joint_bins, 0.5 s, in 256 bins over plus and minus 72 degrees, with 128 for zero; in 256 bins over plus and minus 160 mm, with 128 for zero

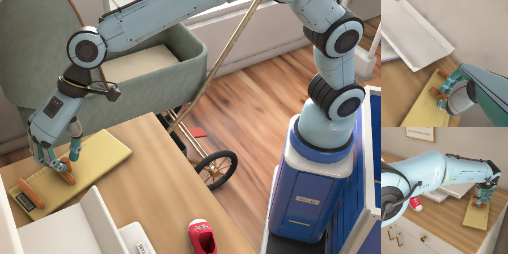R joints -35 19 16 74 25 40 -43, 843 504 60, 0 0 -100, 46 89 0, 15, tips 18 39 148, 25 72 149, 5 72 149, -15 72 145, -33 75 130. Camera 421 997 761, 19 -68 -71, -96 -27 0

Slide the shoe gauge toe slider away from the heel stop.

128 128 128 128 129 127 127 0 129 140 125 128 122 126 128 125 127 128 123 128 129 123 128
